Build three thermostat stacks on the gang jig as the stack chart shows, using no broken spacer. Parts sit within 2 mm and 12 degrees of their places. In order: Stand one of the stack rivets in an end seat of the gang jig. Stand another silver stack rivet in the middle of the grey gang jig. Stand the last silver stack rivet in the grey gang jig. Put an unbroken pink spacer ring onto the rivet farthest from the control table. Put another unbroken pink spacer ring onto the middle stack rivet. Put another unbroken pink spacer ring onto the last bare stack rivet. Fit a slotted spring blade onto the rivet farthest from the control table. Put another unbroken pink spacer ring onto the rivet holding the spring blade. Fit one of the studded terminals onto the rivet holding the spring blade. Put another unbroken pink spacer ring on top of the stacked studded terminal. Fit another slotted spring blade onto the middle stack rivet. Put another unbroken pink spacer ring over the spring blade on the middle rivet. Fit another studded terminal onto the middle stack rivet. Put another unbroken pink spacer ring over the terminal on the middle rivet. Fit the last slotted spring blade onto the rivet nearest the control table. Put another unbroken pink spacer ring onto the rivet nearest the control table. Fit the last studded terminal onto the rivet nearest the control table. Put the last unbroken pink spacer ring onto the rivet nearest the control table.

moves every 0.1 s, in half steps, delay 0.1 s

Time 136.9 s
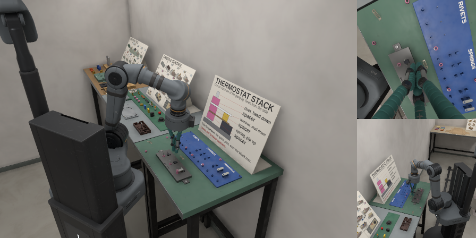C529 R494667490493599514564494577002e442580488

R514518515521484507500
R513516514521486506500
R512518510518488505500
R508522507512492503500
R504522503
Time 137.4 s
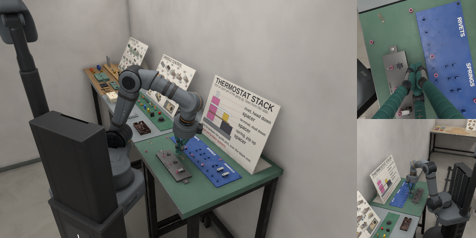C529 R498672493484594530554483583002e455582485

R499516498
R503508492500500500500
R509506482
R517506467
R524506457
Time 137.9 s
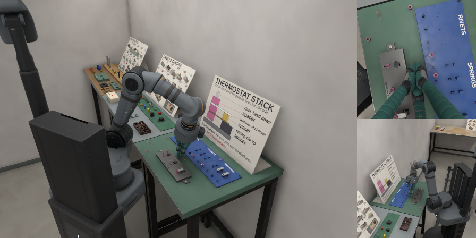C529 R499674492483593531553482583002e459584483

R526506449e529514477
R529506446e529514477
R528506444e534514474
R530506443
R529506441
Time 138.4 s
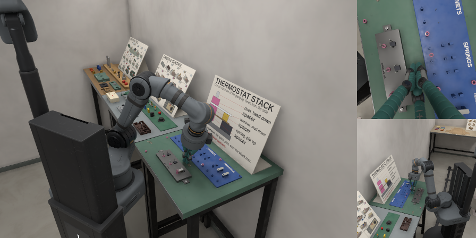C529 R507674479483593532553481583002e467586478

R530506443
R530506443
R529506446
R526506449
R521506456
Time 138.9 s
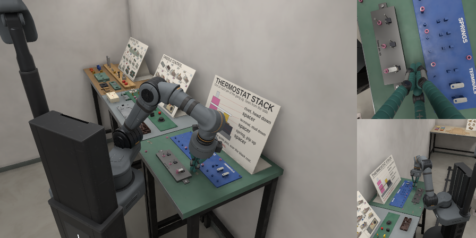C529 R514674465483593532553482583002e476589471

R516506465
R513506476
R506506486
R503504492
R502486495
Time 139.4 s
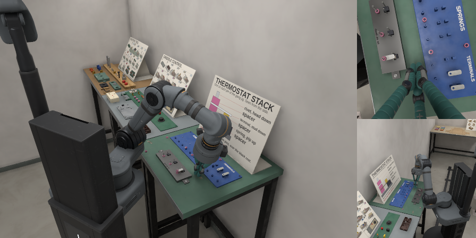C529 R517674459484594531553482583002e481591466

R502468495497500499500
R503460492488500495500
R501466484480500490500
R503476479473500486500
R503486479472500484500
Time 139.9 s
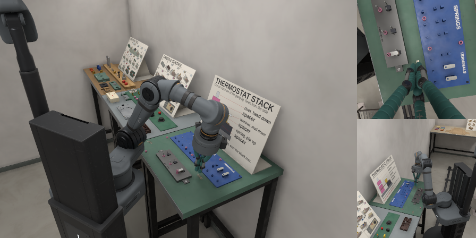C529 R518666456489597521552487584002e477588469

R504490480476500487500
R505490482479500488500
R503494488485500492500
R503496492488500495500
R502498495494500496500
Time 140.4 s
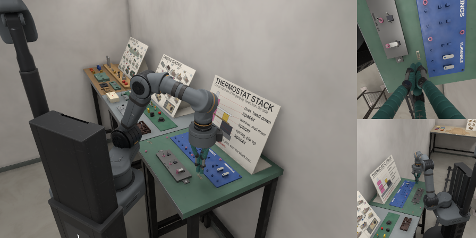C529 R519664452499600504552497586002e468585476

hold
hold
R497504504495496503500
R496510506487492504500
R496514511481486507500
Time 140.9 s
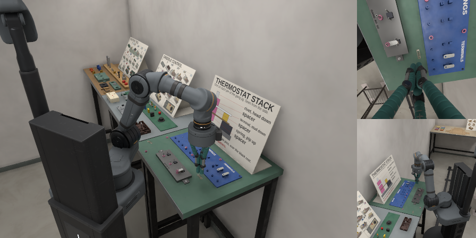C529 R519665451499600498550502587002e466584477

R495516512479484508500
R495516512478484509500
R495516512478484509500
R495516513478484511500
R496518511481484511500
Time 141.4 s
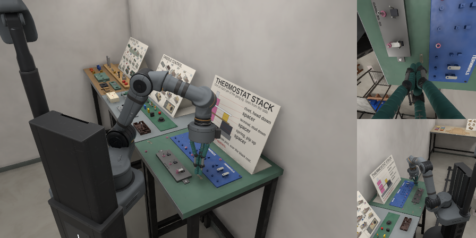C529 R517669455494597478536523590002e466585483

R497520508486488509500
R496524506491492504500
R497520504
R500516500498498501500
R505510491
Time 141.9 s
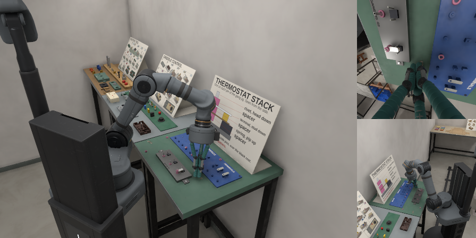C529 R516674456491594468528533590002e467587486

R511506481
R517506467
R524506457
R526506449
R529506446e531518476
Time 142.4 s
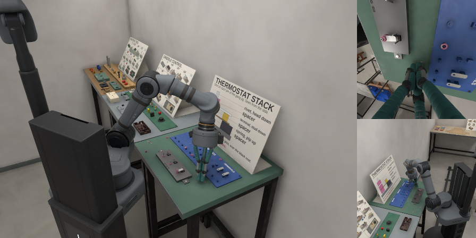C529 R519674451490594468527533590002e471588484

R528506444
R528506444
R530506443
R530506443
R526506449
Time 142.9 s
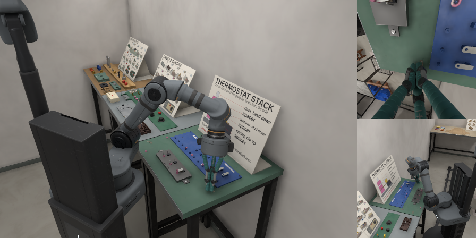C529 R528674436490594468527533590002e480591478

R522506458
R517506467
R512506474
R506506486
R504504494
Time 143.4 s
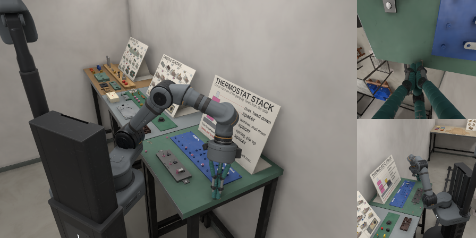C529 R532674428491594468527533590002e486593473

R503496496504504498500
R504486494509508496500
R506484490515512490500
R508490489521518488500
R512496488525520488500
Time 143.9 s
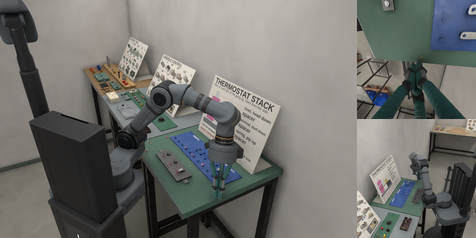C529 R533672426493597476535525590002e486593470

R513498489526520490500
R511498490524518490500
R508500494520516490500
R506502495514512493500
R505502496510508497500
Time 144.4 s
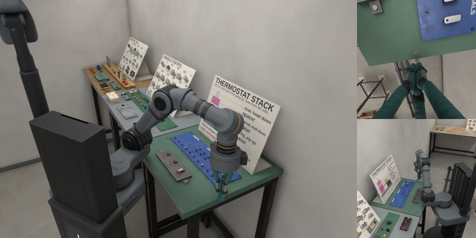C529 R536671424500600497551502586002e489593460

hold
hold
hold
R500502500506500504517
R500504500515500508500
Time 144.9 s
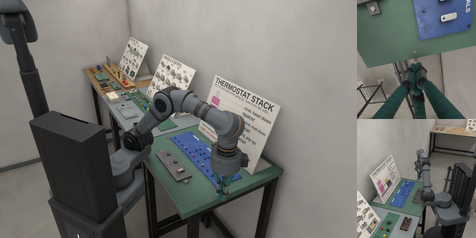C529 R537672424500600501553499585002e490594458

R500504500521498512500
R499504503526498512500
R500506504527500514500
R502506504525500515500
R502510504520500510500
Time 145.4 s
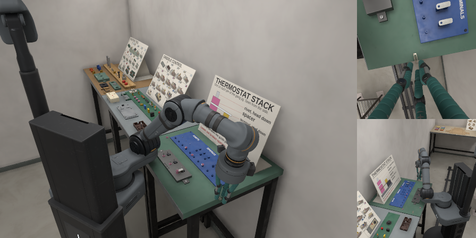C529 R537673424488597521553488584019e499597447

R501514502517500507500
R499516503
R500516500
R498510501500500500500
hold
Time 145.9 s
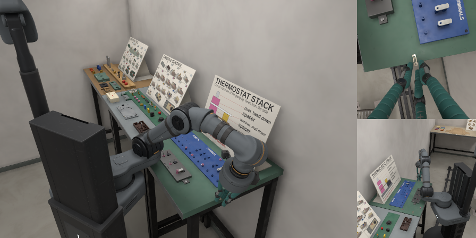C529 R537676425484594531553482583019e505601440

hold
R500502500500500500491
R500502500500500500491
R500502500500500500482
hold
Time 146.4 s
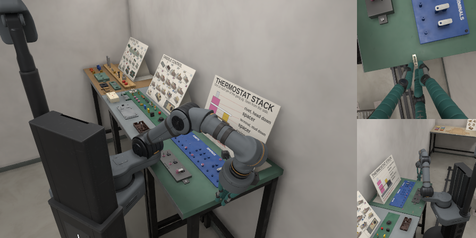C529 R537676425484594531553482583014e505601440

hold
hold
hold
hold
hold
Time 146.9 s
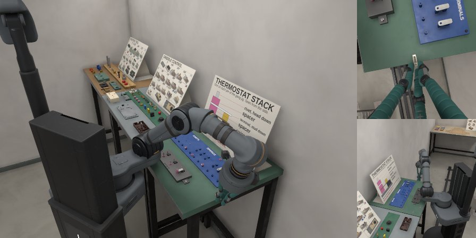C529 R537676425484594531554482582012e505601440

hold
R500482500
R496460502498502501500
R482442518493516504500
R463440538489532505500
R444456558484548508500
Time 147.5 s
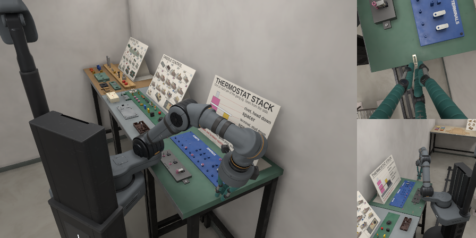C529 R535669426484594530558484580012e502597442

R431476569482560509500
R426492572480564510500
R424498573482566509500
R426500572483566506500
R427500573483566506500e390474576
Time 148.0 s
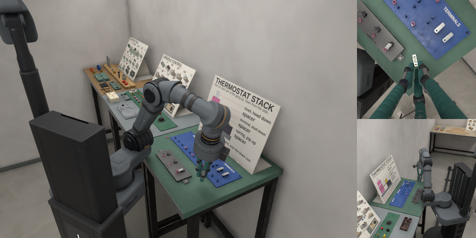C529 R518663443492598520591499541012e478586465

R425500574484568503500e387476573
R426500572486566503500e388474568
R431500569487564500500
R434500565489562501500
R443504557493554499500
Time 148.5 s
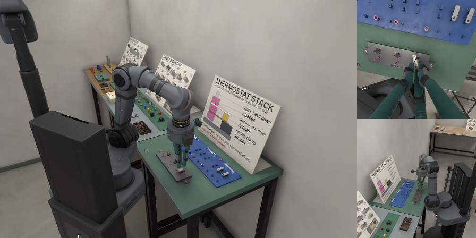C529 R498663462500600508598502480012e447579484

R454508547495544498500
R470516530496528500500
R486520516498514501500
R495514504500506500500
hold
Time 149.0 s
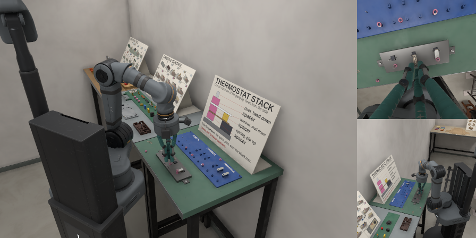C529 R487666473503600502586498449012e431578491

hold
hold
R501502502
R501502502
R501504502
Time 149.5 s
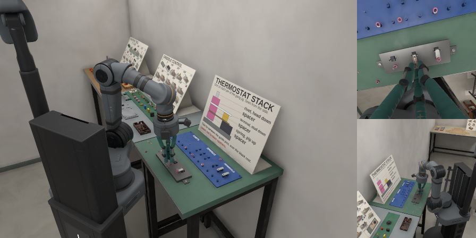C529 R487667473504600503585498448012e431578491

hold
R499504498
R496502497
R496502497
R496500497
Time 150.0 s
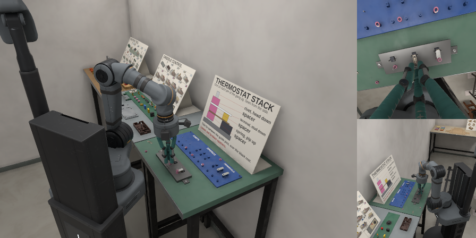C529 R487668473504600503586498448012e431578491

R497500499
R498502501
R498504501504500494500
R500504500507500488500
R499502498508502485500
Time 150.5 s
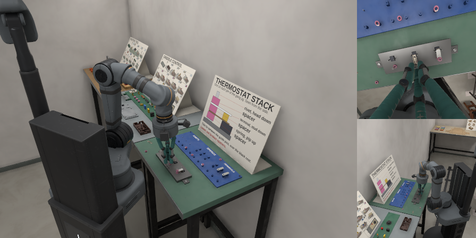C529 R486668473506600504586497448012e430578491

R501502497507502483500
R502502499
hold
hold
R501504502499498503500
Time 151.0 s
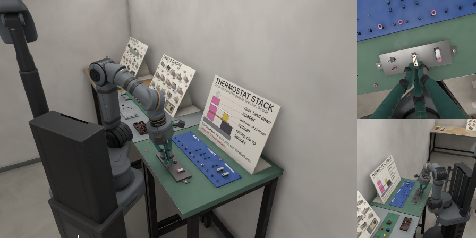C529 R486669472516598509584491447012e426578493

R501508502496498506500
R503508501495500509500
R502508499495500509500
R500508500
R500508500
